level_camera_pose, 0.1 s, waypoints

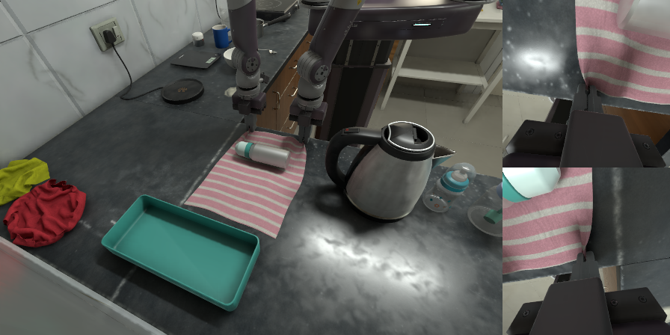R -34 495 638, -1 100 -1, -92 0 40, 3. L 132 495 567, 0 100 -1, -92 0 40, 6. Base. Camera 508, -5 74 67, 100 7 0
R491624410499600499408500540003 L533624392500600499408500540006 B500500500

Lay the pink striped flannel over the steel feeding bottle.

R492624411500600500409500540005 L534624393500600500409500540007
